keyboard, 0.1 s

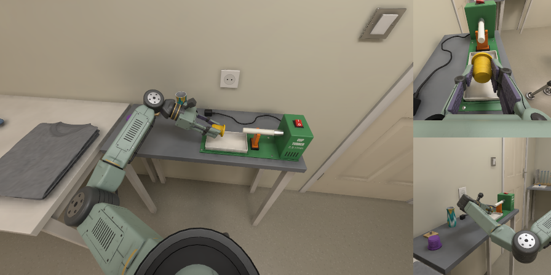R 30 439 472, 89 45 -8, -13 9 -99, 36. Base. Head -8 46. Camera 523, 0 72 69, 100 0 0

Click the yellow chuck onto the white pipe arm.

> d16 r1 s1 k2 l3 x36
